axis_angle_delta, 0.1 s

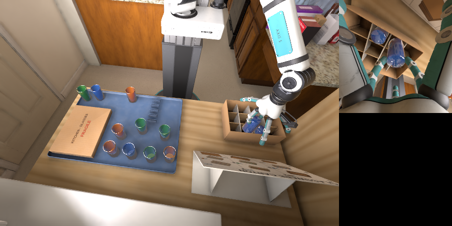R 571 399 965, 0 0 -100, -38 -92 0, 158, tips 0 -118 127, 111 -36 129, 18 26 153, -69 95 129, -29 -10 153. Base. Camera 986 47 1552, -56 -6 -83, -14 99 2

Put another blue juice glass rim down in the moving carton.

position: 0.0 0.0 0.0; thumb: 0.0 0.0 0.0; index: 0.0 0.0 0.0; middle: -0.3 -0.3 -0.1; ring: 0.0 0.1 -0.1; little: 0.5 0.3 -0.2
base: 0.0 0.0 0.0
